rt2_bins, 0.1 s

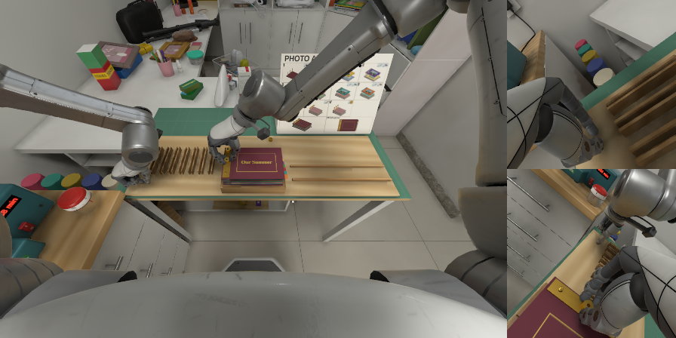R 463 85 112, -1 -1 -100, -8 100 -1, 7, tips 17 39 134, 26 62 136, 6 61 134, -11 44 65. L 431 385 24, 0 0 -100, 0 -100 0, 0, tips 17 -41 133, 18 -62 134, 7 -47 79, -11 -44 69. Base. Head 0 55. Camera 127 0 536, 57 0 -82, 0 -100 0

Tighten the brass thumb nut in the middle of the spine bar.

0 128 128 128 128 128 97 255 128 128 128 128 127 128 128 128 128 128 128 128 128 128 128 128 128 128 247 128 128 128 128 128 128 128 128 128 128 128 128 128 128 128 128 128
